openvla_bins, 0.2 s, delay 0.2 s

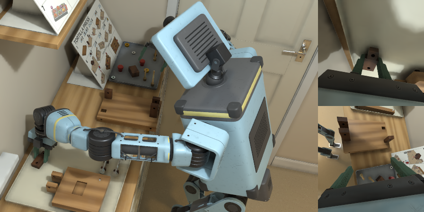R -37 -203 1884, -49 82 31, -87 -42 -26, 110. L -494 216 1641, -21 86 46, 93 33 -18, 35. Base. Camera 1380, 10 -70 -71

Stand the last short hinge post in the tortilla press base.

114 134 109 134 115 127 190 131 113 114 130 128 126 58 128 128 128
